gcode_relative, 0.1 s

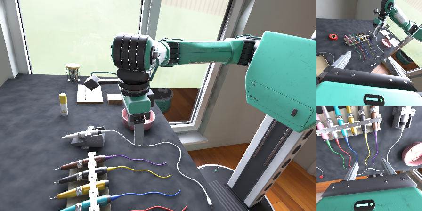R 691 -51 930, -12 1 -99, -14 -99 1, 70. L 552 305 1050, 40 -80 -44, -81 -53 24, 110. Camera 859 284 1224, -49 -73 -48, -87 47 17

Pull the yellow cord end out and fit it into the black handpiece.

G4 P0
